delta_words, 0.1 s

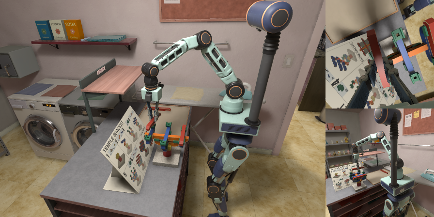R -72 590 924, 0 100 1, 93 0 -38, 19. Base. Camera 844, -2 50 87, 100 3 0

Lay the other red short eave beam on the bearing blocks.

R left 11 down 12 near 32 tipnear 1 ccw 9 close 9 B500500500
